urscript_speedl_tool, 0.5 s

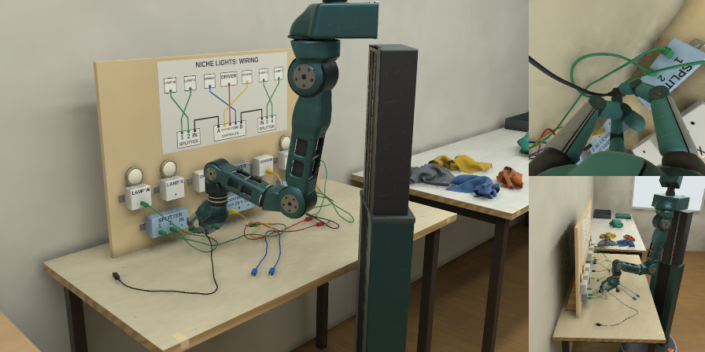R -211 670 1700, -46 74 49, -50 -67 54, 21, tips 0 29 105, 11 6 149, -12 7 150. Base. Camera 735, 0 28 96, 100 1 0

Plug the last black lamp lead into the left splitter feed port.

speedl(in_tool([0.002, 0.051, 0.049, 0.00, 0.00, 0.00]), a=5)
rq_move(244)
set_thumb([0.000, 0.000, 0.000])
set_index([0.000, 0.000, 0.000])
set_middle([0.000, 0.000, 0.000])
set_base([0.000, 0.000, 0.000])
